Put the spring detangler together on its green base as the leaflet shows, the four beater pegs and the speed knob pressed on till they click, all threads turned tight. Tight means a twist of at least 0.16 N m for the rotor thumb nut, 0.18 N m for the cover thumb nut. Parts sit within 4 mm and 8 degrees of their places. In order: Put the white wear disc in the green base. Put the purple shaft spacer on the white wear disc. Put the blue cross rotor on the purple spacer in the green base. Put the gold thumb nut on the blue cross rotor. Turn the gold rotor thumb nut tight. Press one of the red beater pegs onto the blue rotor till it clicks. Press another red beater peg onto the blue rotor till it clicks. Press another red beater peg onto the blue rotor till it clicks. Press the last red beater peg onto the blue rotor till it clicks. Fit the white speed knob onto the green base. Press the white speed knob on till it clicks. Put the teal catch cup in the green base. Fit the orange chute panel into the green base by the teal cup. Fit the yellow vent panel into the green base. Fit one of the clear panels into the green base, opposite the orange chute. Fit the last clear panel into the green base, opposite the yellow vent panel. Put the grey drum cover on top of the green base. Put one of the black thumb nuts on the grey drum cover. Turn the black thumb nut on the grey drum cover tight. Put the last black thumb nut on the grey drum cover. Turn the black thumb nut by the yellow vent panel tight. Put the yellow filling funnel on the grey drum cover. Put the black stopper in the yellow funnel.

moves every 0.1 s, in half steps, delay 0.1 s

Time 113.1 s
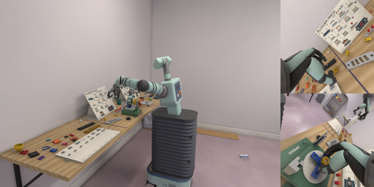C513 R472638755500600500460500408036t513515605i520563606m506563605e533613823 L435603672500600500592500461022t514484591i514437591m506463562e504560605

Rt500506500i500494500m500495500
hold
Ri500494500m500495500
Rt500506500i500494500m500495500
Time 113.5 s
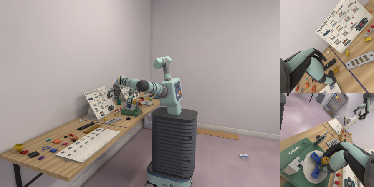C513 R472638755500600500460500408027t513520605i520558606m506559605e532613823 L435603672500600500592500461022t514484591i514437591m506463562e504560605

Rt500505500i500494500m500495500
Rt500505500i500494500m500500499
Rt500500499i500494499m500501499
Rt500508498i500496499m500495499
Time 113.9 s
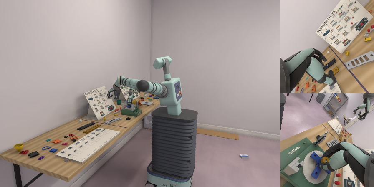C513 R472638755500600500460500408020t513523605i520553606m506558605e532613823 L435603672500600500592500461022t514484591i514437591m506463562e504560605

Rt501519494i499492497m499489497
Rt502524492i498489496m499487496
R502496501500516500500
R502496501500546500500
R500498500500566500500e511502510
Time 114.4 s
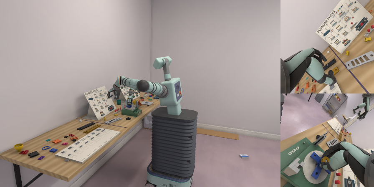C513 R473638755501600500451501413017t512524605i520551605m505557605e534613825 L435603672500600500592500461022t514484591i514437591m506463562e504560605

R500498500500574500500t504524491i498490496m500487495
R499498502502574501500t506527489i498489496m499485494
R496498503502574501500t509529487i498488495m499483493e487496489
R496496503502576501500t511531486m498481492
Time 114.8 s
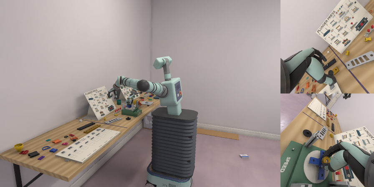C513 R473638754501600500413501450016t507525604i520549605m506558606e533612824 L435603672500600500592500461022t514484591i514437591m506463562e503559605

R497496505502576501500t513531486
R497496505502576501500
R496496507502576501500t516531486m497479491
R497496510502560501500e471488468
